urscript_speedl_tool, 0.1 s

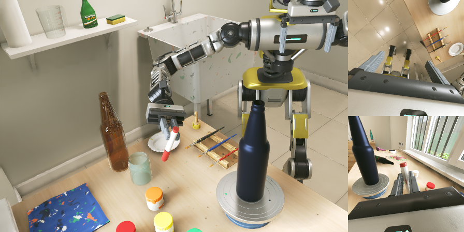R -43 480 626, 20 7 -98, -93 -30 -22, 16. L 344 314 774, 0 100 0, -99 0 14, 110. Camera 1430, -4 55 83, 100 8 0

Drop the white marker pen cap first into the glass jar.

speedl(in_tool([-0.006, 0.147, -0.046, -0.86, 0.36, 0.20]), a=5) # right
rq_move(255) # right
speedl(in_tool([0.000, 0.000, 0.000, 0.00, 0.00, 0.00]), a=5) # left
rq_move(0) # left
